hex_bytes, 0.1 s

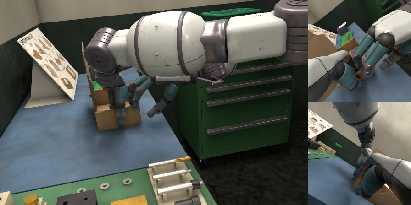R -59 334 782, -63 76 -14, -74 -64 -18, 41, tips 21 29 153, 30 87 155, 5 94 154. L -135 363 776, 3 99 -12, 24 -12 -96, 6, tips 20 -45 152, 30 -72 154, 6 -72 153. Base. Camera 1243, -3 38 92, 100 9 0

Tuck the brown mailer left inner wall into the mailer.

7FA7FC7FD800800800C758008008008008008007FF7F07FC800800800800800800FFF7FC81F8058007E88097F97E8812800800800
